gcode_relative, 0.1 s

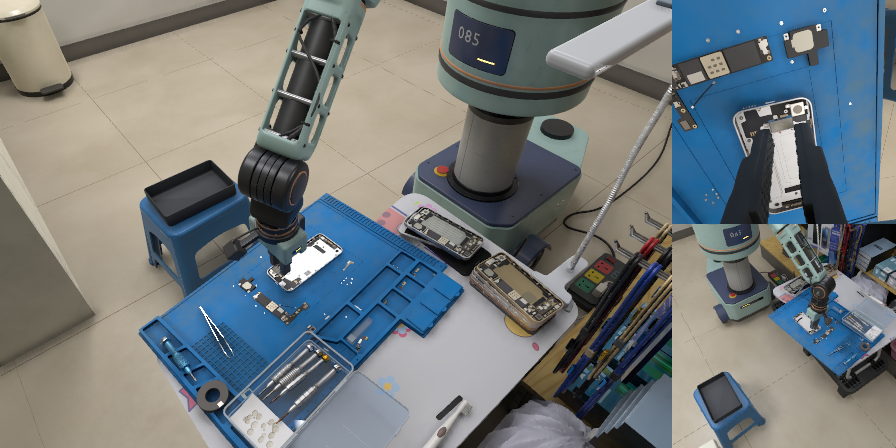R 704 59 450, -2 -13 -99, 11 -99 13, 16. Camera 945 521 1083, -44 -55 -71, -77 63 -1

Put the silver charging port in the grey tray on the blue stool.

G91 G1 X-0.1 Y-19.2 Z3.2 A1.8 B-0.8 C-2.6 S14.2
